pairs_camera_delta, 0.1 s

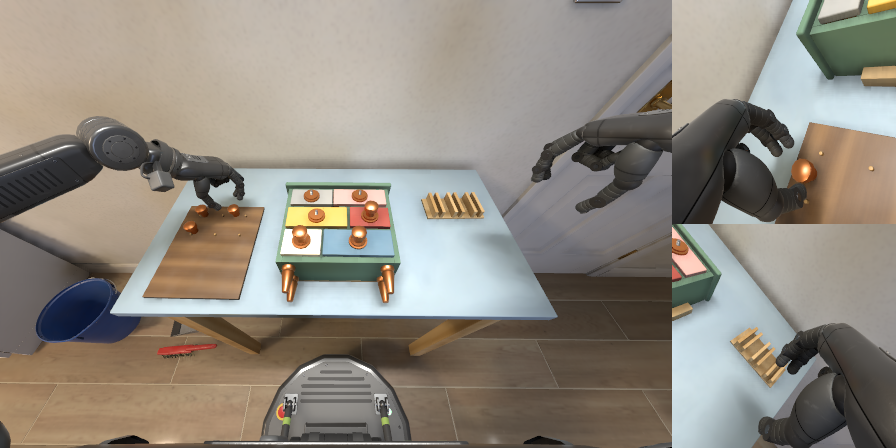R 344 -54 338, 0 60 80, -33 -75 57, 55, tips 15 12 125, 24 81 125, 6 82 125, -10 40 66, -22 39 59. L -264 -59 545, -1 60 80, -71 56 -43, 38, tips 16 -20 124, 24 -73 125, 6 -73 125, -10 -40 66, -21 -39 59. Base. Head 0 46. Camera 467, 0 -60 -80

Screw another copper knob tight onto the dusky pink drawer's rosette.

R: position x=+0 y=+0 z=-1 grip=+1 thumb thumb_x=+0 thumb_y=-1 thumb_z=+0 index index_x=+0 index_y=+0 index_z=+0 middle middle_x=+0 middle_y=+0 middle_z=+0 ring ring_x=+0 ring_y=+0 ring_z=+0 little little_x=+0 little_y=+1 little_z=+0 | L: position x=+0 y=+1 z=+3 rotation rx=+0.2 ry=+0.0 rz=+0.2 grip=+1 thumb thumb_x=+1 thumb_y=+0 thumb_z=+0 middle middle_x=+0 middle_y=+0 middle_z=+0 ring ring_x=+0 ring_y=+0 ring_z=+0 little little_x=+1 little_y=+0 little_z=-1 | base forward=+0 left=+0 turn_left=+0.0
